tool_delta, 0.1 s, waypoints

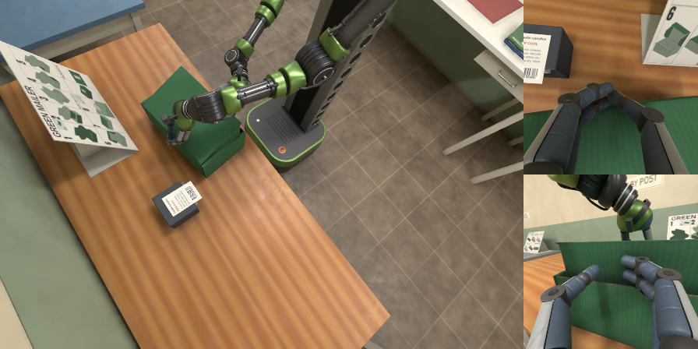R -44 780 528, -44 -11 -89, -89 -4 45, 30, tips 0 -23 146, 12 23 147, -12 25 147. L -218 792 387, -47 82 -34, -58 0 81, 0, tips 0 4 145, 12 -5 146, -12 -5 146. Base. Camera 934, 11 94 32, 99 -12 0

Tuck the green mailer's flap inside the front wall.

R507496487500499501503t500500500i500500500m500504502 L500500500500501500500t500499500i500502499m500502499 B500500500
